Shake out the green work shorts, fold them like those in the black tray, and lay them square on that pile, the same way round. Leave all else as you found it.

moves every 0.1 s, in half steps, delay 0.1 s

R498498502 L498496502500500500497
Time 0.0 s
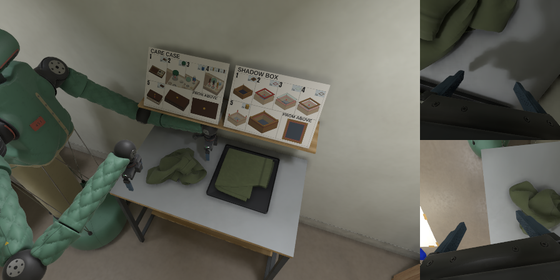C550 R418768416500600500519500598110e356725308 L505817495500600500519500598110e397796553

L506498496498500496500
L516498488496502488493
R498496502 L525496477494504482500
L529494469492504480497
L529494459493504478500
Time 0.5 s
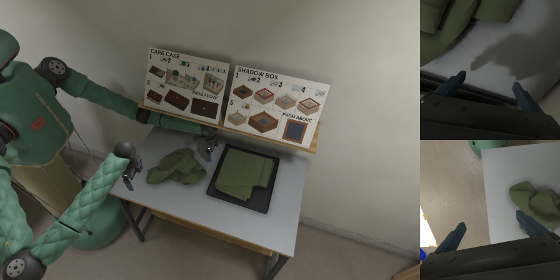C550 R418768416500600500519500598110e356725308 L510817489512599496521502598100e397796552

L529492453491504478497
L529488445491504476500
L529486441491502474496
L528484435493502472500
L528480431493504472497
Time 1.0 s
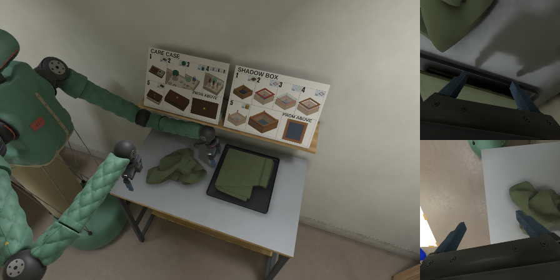C550 R418768416500600500519500598110e356725308 L518814474533594489525503597090e397798546

L526474427491504472500
L526472427491504470497
L524470431491502470500
L522466429491504472496
L520464430491504472500
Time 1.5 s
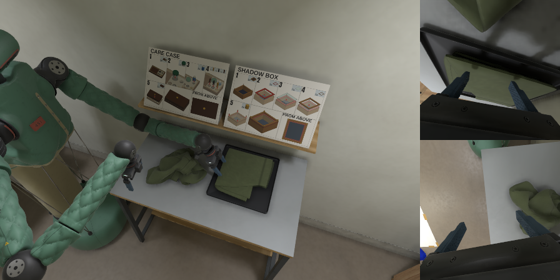C550 R418768416500600500519500598110e356725308 L524808457553583481528504596083e396799538

L520460430491502470497
L518458436493502472500
L517454438493502472497
L515452444493502474500
L513452450493502474496
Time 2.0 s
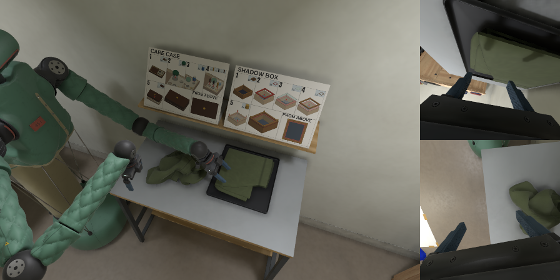C550 R418768416500600500519500598110e356725308 L529798440570566475531503595077e396799530

L513450456495504474500
L511452462495502476497
L511454472495502478500
L510456480496502480500e510488488
L508468490496502486500
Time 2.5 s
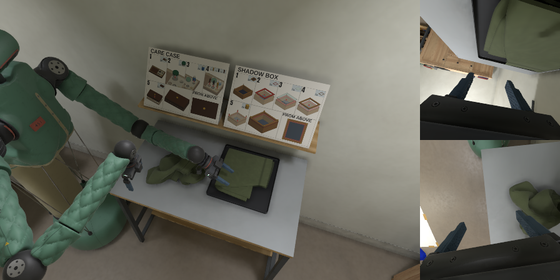C550 R418768416500600500519500598110e356725308 L532787430582550471533500594070e396798526

L504482498498500492500
hold
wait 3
L498496504
L498494506
hold
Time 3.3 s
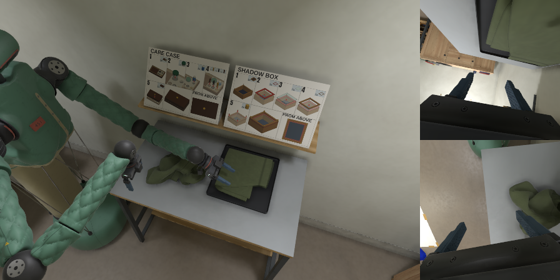C550 R418768416500600500519500598110e356725308 L533785430583547470533500594070e396798526

L498494504
hold
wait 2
B500499501
B500496503
B500493505
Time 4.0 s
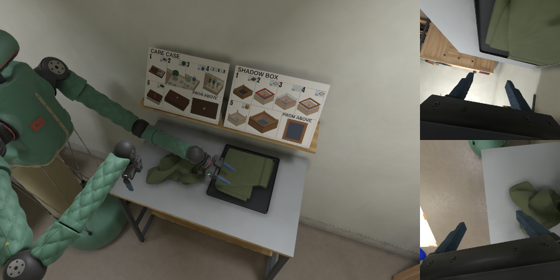C550 R418768417500600500519500598110e356725308 L533785431583547471533500594070e396798526

B500489508
B500487510
B500483513
B500480515
B500477518
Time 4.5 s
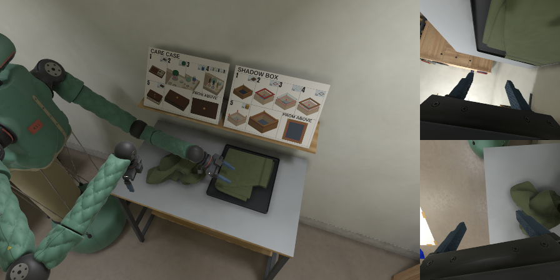C550 R419768415500600500515500599110e362725304 L533785433584547474529500596070e393798523

B501474520
B501471522
B501468525
B500465527
B500463528
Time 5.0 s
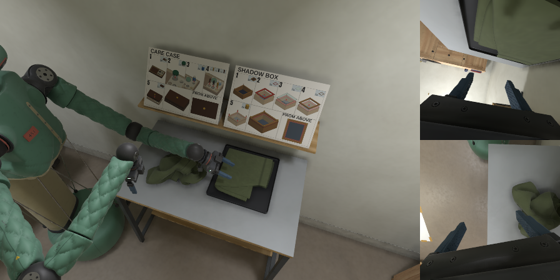C550 R422768412500600500507500600110e373725297 L534785440586547481522500598070e387798518

B501460531
B501457533
B501456534
B501453536
B502450538
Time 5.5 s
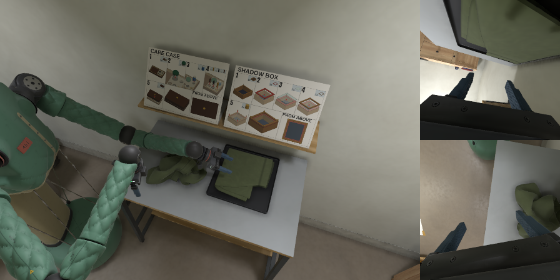C550 R426768409500600500494500600110e391725289 L533785451588547493509500600070e378798510

B502448539
B502446541
B501445542
B501443544
L496496502 B502441545
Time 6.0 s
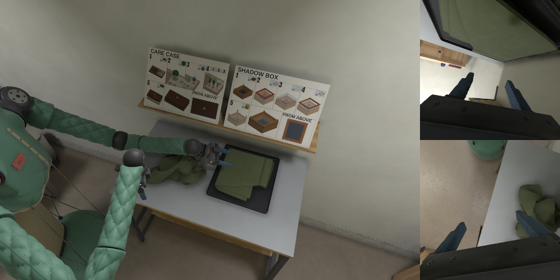C550 R430768405500600500480500598110e414725281 L531785461588547504495500600070e369798498

B503440546
B503439547
B502438548
B502436549
B502435550
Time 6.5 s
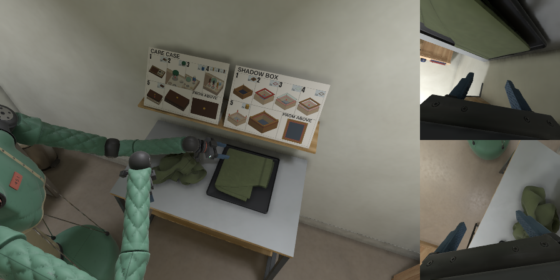C550 R437768402500600500464500593110e442725277 L527785474586547519478500598070e360798483

B503436549
B503434551
B503435550
B502434550
B502436549
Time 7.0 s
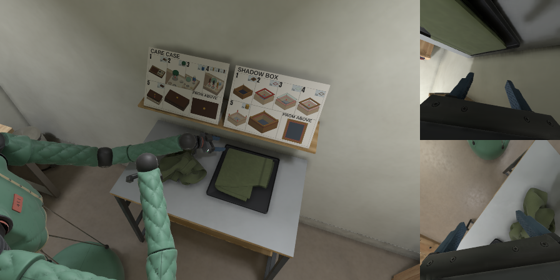C550 R445768399500600500447500585110e471725277 L519785488581547536460500592070e355798466

B503436550
B503435550
B502436549
B502437549
B503436549
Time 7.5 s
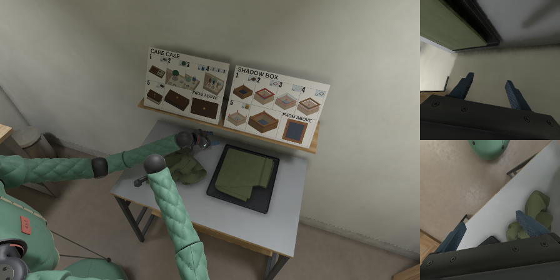C550 R452768399500600500434500575110e500725284 L511785498574547548446500584070e352798448

B502438547
B502438547
B502441545
B502441545
B502444544
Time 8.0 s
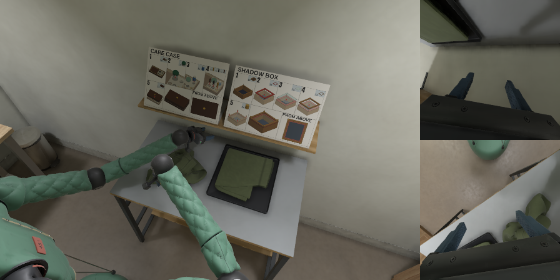C550 R460768399500600500421500562110e526725293 L500785507564547561431500573070e352798431

B502445542
B502447540
B502449539
B502452538
B501453536
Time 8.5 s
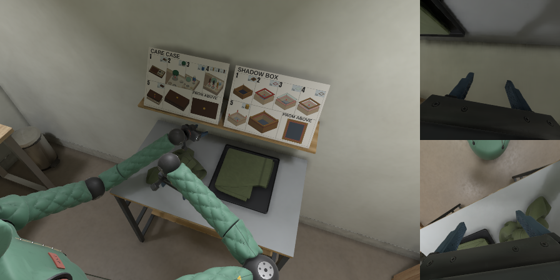C550 R465768400500600500414500551110e546725305 L491785513556547568423500563070e355798417

B501456533
B501459532
B501460531
B500463528
B501467525
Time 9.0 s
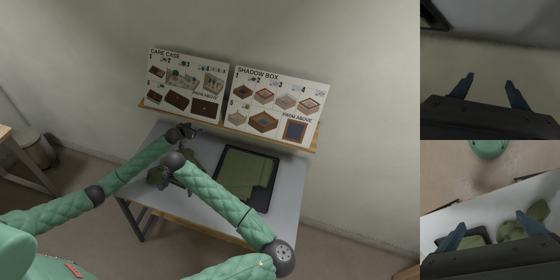C550 R471768402500600500408500540110e561725316 L483785517547547575416500554070e358798406

B501469524
B500472522
B500475520
B500477517
B500480515
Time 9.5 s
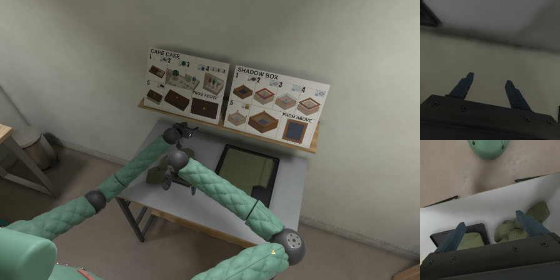C550 R473767403500600500406500534110e570725325 L477785519542547578412500547070e361798399

B500484513
B501488510
B500490507
B500493505
hold
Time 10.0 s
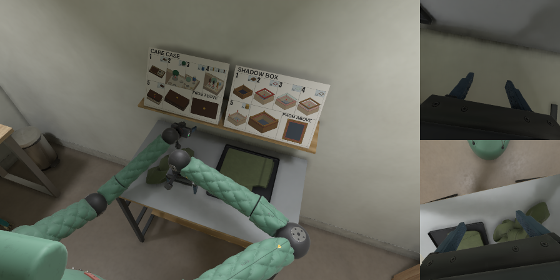C550 R474768404500600500405500531110e574725329 L475785519539547579411500545070e363798396

hold
hold
R502498502502506500500 L492498488500502504500
R510500504504512498500 L489500474500504512500
R518500508504520498500 L483502458500508520500
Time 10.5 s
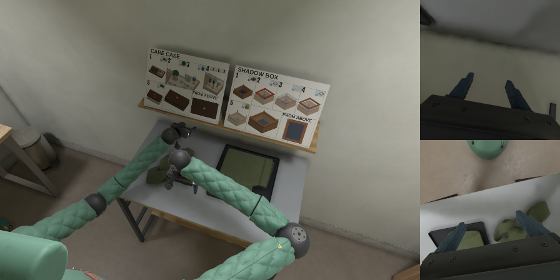C550 R476768405501600501407500536110e575725328 L473785516538549578411495546070e361799396

R522500511504526498500 L479502447499510524500
R524500513506532498500 L473504439499512528500
R524502513508534498500 L473506439499514530500
R524502515508534500500 L475504443499516530500
R526502515508534500500 L475504447499516530500
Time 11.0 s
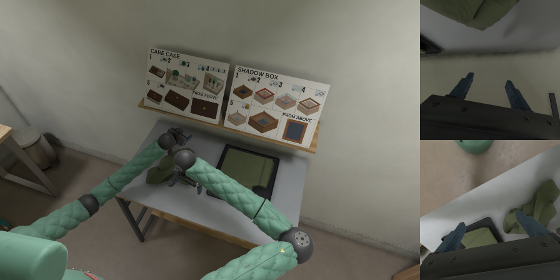C550 R482769408502600506419498559110e577726324 L468787503534557574420476555070e351800396

R528500515508534500500 L479502449499516530500
R528500513508534500500 L481500454499518530500
R526500515508534500500 L483498460499520528500
R526500515508534502500 L483498466501520528500e475474525
R526500515508534502500 L489498470501520528500
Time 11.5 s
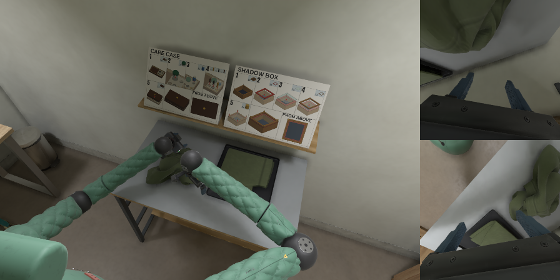C550 R490770412504599512443492582110e579727320 L463788491529566569441455567070e342796400

R528500513508534502500 L489496474501520528500
R526500515508534502500 L491496474499522526500
R526500515508534502500 L489496478501522526500
R526500513510534502500 L491494478501522526500
R526500513510534502500 L491496478501524524500
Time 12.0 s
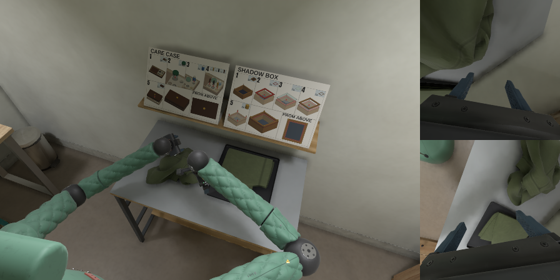C550 R497771416506598517467486593110e580728316 L462788486526571565464444575070e336790405

R526498513510534504500 L493494478501524524500
R526498515508534504500 L492494480499524524503
R526500515508534504500e502504494 L492494480499524524500
R526500515510532504500 L490494482501524524500
R526498513510532506500 L492496480501524524500
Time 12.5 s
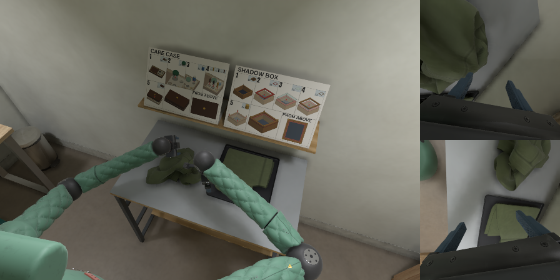C550 R504771420508597523497477597110e582729312 L460787481524576561494439579073e332783410

R526498513510534506500 L492492480501526524500
R528498513510534506500 L492492482501526522500
R526496515510534506500 L492494482501526522500
R526496515510532506500 L492494482501526522500
R526498515512532508500 L494492484499526522503
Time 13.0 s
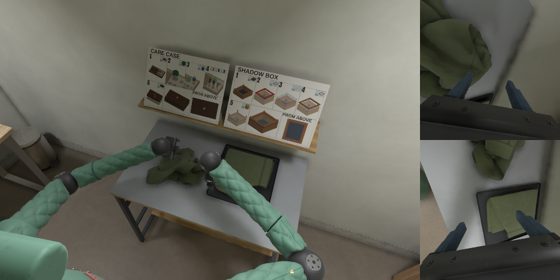C550 R512771424510595529530469590110e583731309 L459786476521580556528440575073e329776414

R526498513512532508500 L492492484500526520500
R526498513510532508500 L494490484502526520504
R526496513510532508500 L492494484502528520500
R526498513510532508500 L494492486502528520500
R526496513512532508500 L494492486502528520500
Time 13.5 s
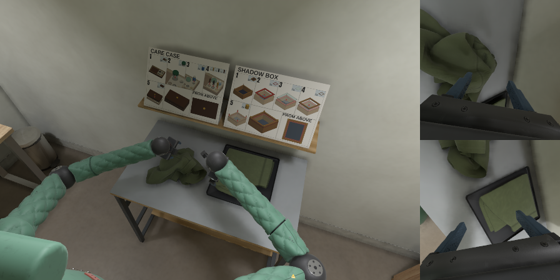C550 R520772428512593534557465575110e583733305 L458785472519583553555447564077e327769418

R526496515512532508500 L494492484502528520500
R526496513512532510500 L494492486502528520500
R526496513512532510500 L494494486500528518503
R526496513512532510500 L494490488500528518500
R526496515512530510500 L494490488502528518505
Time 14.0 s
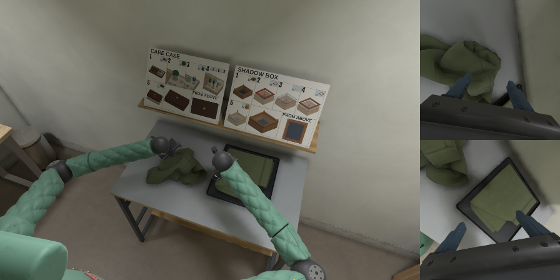C550 R527772432514591540578465552110e584735302 L457783469517586549577458547082e325762421

R526496515512530512500e498508500 L496492488502530518500
R526496513512530512500 L496492486502530518500
R526494511512530512500 L496492488502528518500
R526496513512532512500 L496490488502530518500
R528496513512532512500 L496490490502530516500
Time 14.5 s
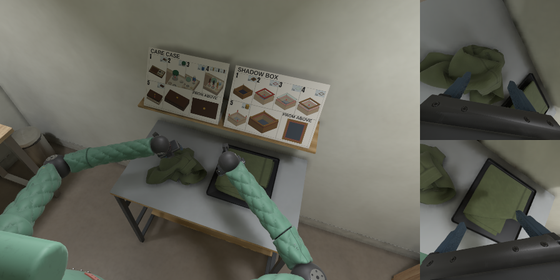C550 R534771435516588545592471525110e584736299 L457782467516587546593471523082e324756424

R526496513512530514500 L496490490502530516504
R524494513512528514500 L496490492502528516500
R524494513514530514500 L496492490500530516505
R526494513514530514500 L496492490500530516500
R526494511512530514500 L496490490502530516500
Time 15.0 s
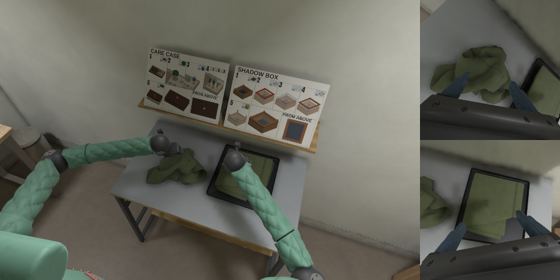C550 R542771439517585550598483497110e584739297 L456780465515589543599485498087e324749427

R526492513512528514500 L496490490502530516500
R524494513514528514500 L496490492502530514500
R524496511514528514500 L498490492502530514500
R524494511512526514500 L498492492502528514503
R518494508510520510500 L498490494502522510500
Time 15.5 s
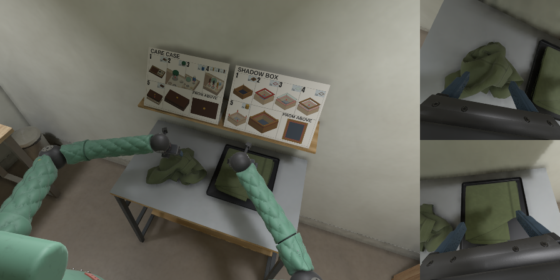C550 R548770442518582554596496474110e584742295 L456779463514590541597497474087e323743428

R510496504506512506500 L496494496500514506500
R504496502504506504500 L496496496500506504500
R500494500 L496496498500502502500
hold
hold
hold
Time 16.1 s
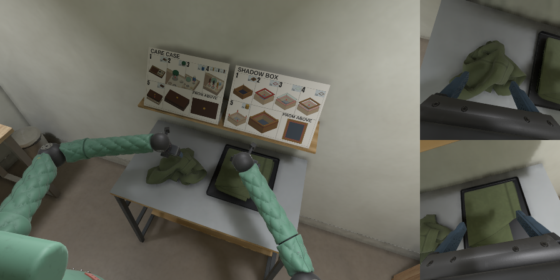C550 R550770443519581556595500468110e584743295 L456778463513591540595500468090e323742429

hold
hold
hold
R494494498
R494492498
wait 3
L498500494500496496497
L496504488500490494500
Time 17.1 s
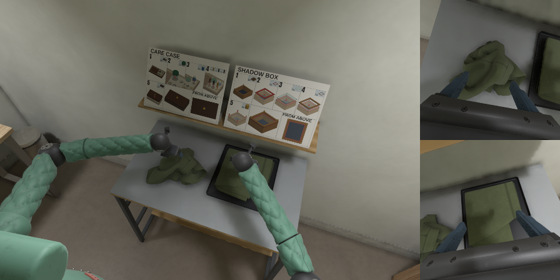C550 R549770443519581556595500468110e584743295 L456779462514590540595499470087e323742429

L492508480500480490500
L491510474500474486491
L491514470500472482500
L493516470500470482494
L493516470498468480500
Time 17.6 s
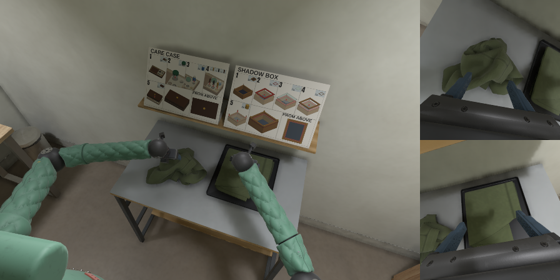C550 R549770443519581556595500468110e584743295 L455783456516588544599486493072e321750426

R498496498 L493518470498468480495
L491520472500470480500
L493520472500470480495
L493520474500470480500
L495522476498470480495
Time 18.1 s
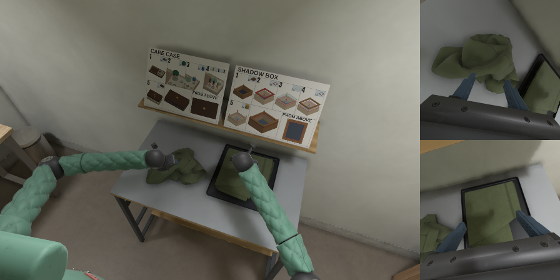C550 R549770442519581556595500468110e584743295 L453788449519586548594470517062e318760421

L495524476499472478500
L495524478501472478495
L494526480501472478500
L496528482501470476495
L498528486501472476500
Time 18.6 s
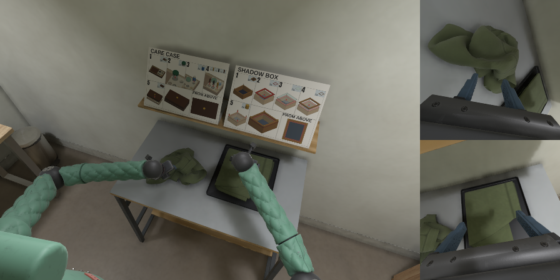C550 R549770442519581556595500468110e584743295 L453796444523581553577451541047e316772414

L498530488501474476495
L498532490499474476500
L498534488499474476496
L498536490501476474500
L498538490501476474496
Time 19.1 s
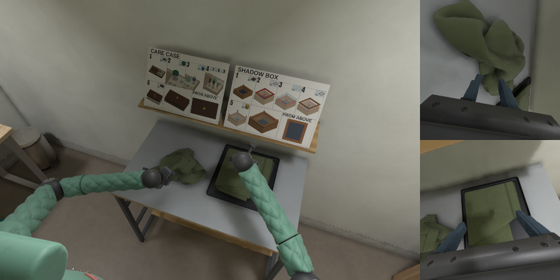C550 R549770443519581556595500468110e584743295 L453804442527577558556438556038e314785405

L498540492501476474500
L500540494501478474500
L500532498500484480500
L500522498500490486500
L500508498502494492500
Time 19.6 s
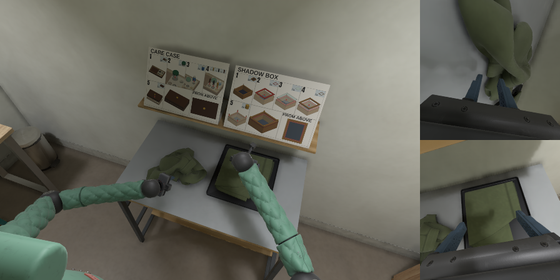C550 R549770443519581556595500468110e584743295 L453814441532571563533430563034e312795396

L498502498502498496497
L498498498500500500497
L498498498500500500497
L498496498500500500500
hold
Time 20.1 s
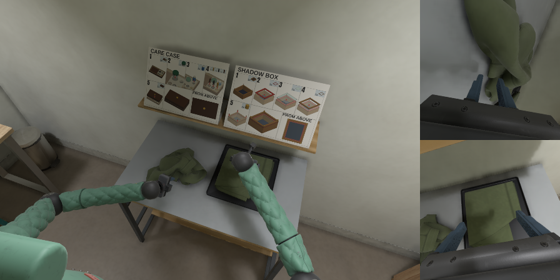C550 R549770443519581556595500468110e584743295 L453814441532571563532429563031e312796395

hold
hold
L500500502
L500504504
L502508506502500498500
L502512506
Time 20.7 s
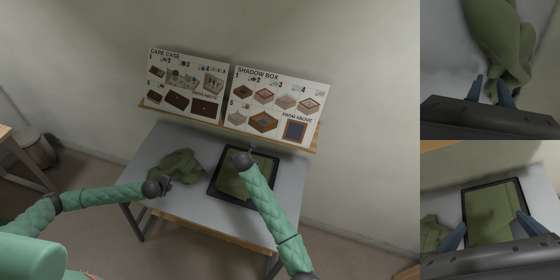C550 R549770443519581556595500468110e584743295 L454815442532570564532429563031e312796395

L502514508504500498500
L502512512
L504512514
L506510514502500498500
L508504516e512494508
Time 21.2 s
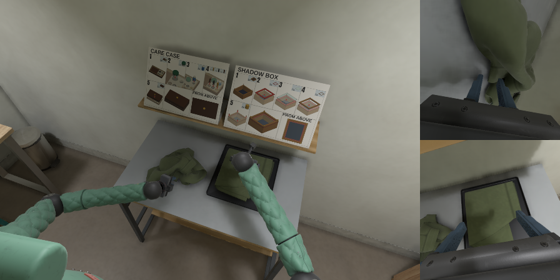C550 R549770443519581556595500468110e584743295 L455818445533569565531427561031e313797394

L508502518
L509502522
L508502520
L507502524
L507502524
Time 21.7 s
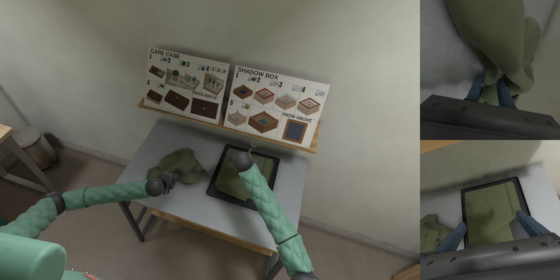C550 R549770442519581556595500468110e584743295 L457818449533569565531427561031e315795396

L507500522
L507500522
L506500518
L506500514
hold
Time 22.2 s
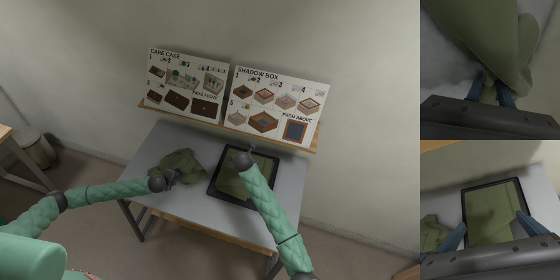C550 R549770443519581556595500468110e584743295 L459818453533569565531427561031e317795398

hold
hold
L500500502498500502503
L500500502494500504509
L502500504488500506500
L502498504484500508512
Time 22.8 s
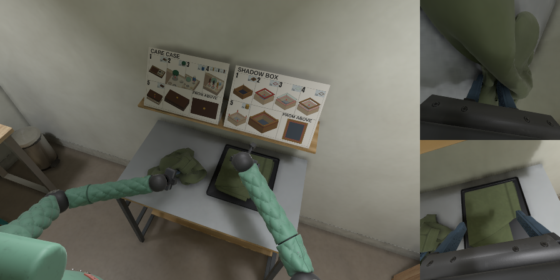C550 R549770443519581556595500468110e584743295 L459818455531571563532430563038e319793399

L502504502480500510500
L502504500478500511500
L500506500478500511500
L500506498478500511500
L500506498478500509500
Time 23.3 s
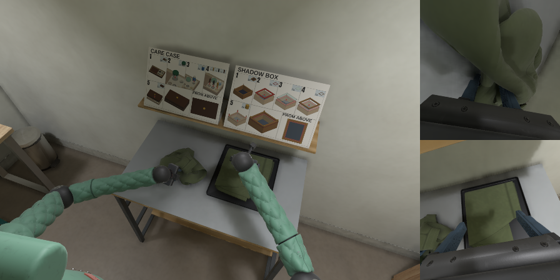C550 R549770443519581556595500468110e584743295 L460819456523585548538447576042e325790403

L500506498478500509500
L500506498478500511500
L500504498476500511500
L500504496476500511500
L500504498478500509500
